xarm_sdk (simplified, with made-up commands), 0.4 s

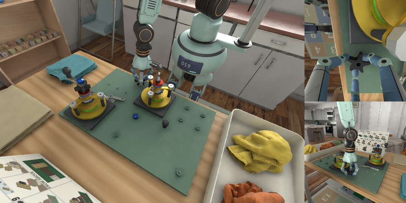R 307 -173 43, 0 0 -100, 86 -51 1, 34, tips 0 -25 146, 21 13 146, -22 13 146. Base. Camera 821 137 553, -60 -27 -75, -49 87 8
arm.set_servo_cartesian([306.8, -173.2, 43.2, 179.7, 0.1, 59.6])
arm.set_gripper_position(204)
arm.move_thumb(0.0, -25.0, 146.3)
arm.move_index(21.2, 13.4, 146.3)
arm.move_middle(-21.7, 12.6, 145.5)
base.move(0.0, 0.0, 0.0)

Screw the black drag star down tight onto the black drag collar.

arm.set_servo_cartesian([312.7, -160.3, 126.0, 179.7, -0.1, 66.0])
arm.set_gripper_position(115)
arm.move_thumb(0.0, -11.0, 140.9)
arm.move_index(5.6, 2.6, 138.4)
arm.move_middle(-7.7, 4.7, 139.5)
base.move(0.0, 0.1, 0.0)
